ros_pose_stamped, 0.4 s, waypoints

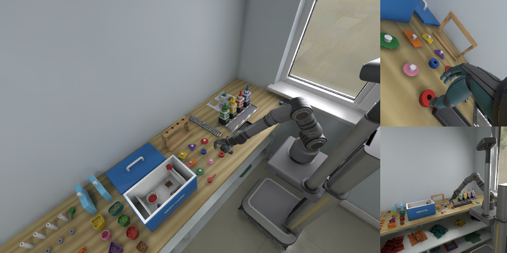R 439 285 63, 0 0 -100, 99 13 0, 47, tips 13 9 105, 20 69 105, 5 69 105. Base. Camera 30 867 1059, 52 -44 -74, -70 -71 -6
pose: {position: {x: 0.4389, y: 0.2855, z: 0.0634}, orientation: {x: 0.660, y: 0.751, z: 0.001, w: 0.000}}
gripper: {position: 0.0472}
thumb: {thumb_x: 0.0128, thumb_y: 0.0092, thumb_z: 0.1048}
index: {index_x: 0.0200, index_y: 0.0689, index_z: 0.1048}
middle: {middle_x: 0.0053, middle_y: 0.0692, middle_z: 0.1053}
base: {forward: 0.0000, left: 0.0000, turn_left: 0.000}

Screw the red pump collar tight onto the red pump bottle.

pose: {position: {x: 0.4296, y: 0.2806, z: 0.0157}, orientation: {x: 0.658, y: 0.753, z: 0.000, w: 0.001}}
gripper: {position: 0.0478}
thumb: {thumb_x: 0.0130, thumb_y: 0.0092, thumb_z: 0.1049}
middle: {middle_x: 0.0052, middle_y: 0.0692, middle_z: 0.1049}
base: {forward: 0.0001, left: -0.0001, turn_left: 0.000}
